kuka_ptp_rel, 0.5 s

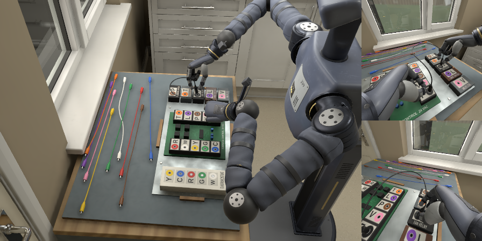R joints 88 77 -102 132 53 -37 82, 460 -185 86, 2 54 -84, 100 -1 2, 7, tips 15 31 125, 16 62 125, 7 43 74, -10 40 66, -21 39 59. L joints 61 36 -79 139 29 -72 102, 379 -43 86, -6 -57 -82, -99 16 -4, 0, tips 14 -42 123, 17 -53 125, 6 -44 68, -10 -42 60, -22 -40 55. Torso joints 631. Base. Camera 445 889 977, 5 -70 -71, -100 -8 1

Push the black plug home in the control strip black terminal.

R: PTP_REL {A1 0.02, A2 0.66, A3 -0.06, A4 -0.11, A5 0.73, A6 0.41, A7 -1.08}
R: GRIP(6.9)
